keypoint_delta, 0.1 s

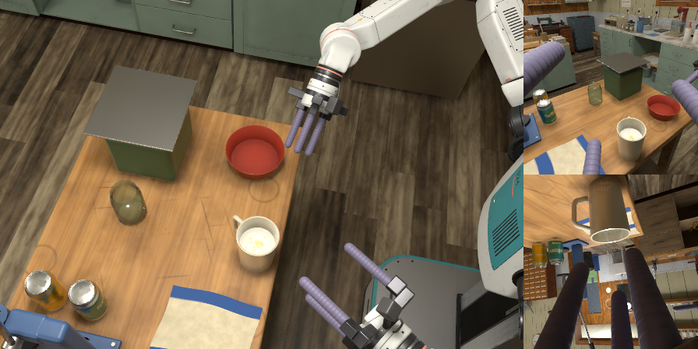R 120 1003 657, -35 60 -72, 87 49 -1, 42. L 130 824 286, -68 7 73, 71 -20 68, 116. Camera 1241, 3 86 50, 100 -4 0

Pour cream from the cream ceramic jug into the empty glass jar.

R466521473495512511491518521 L500500500500500500500500500
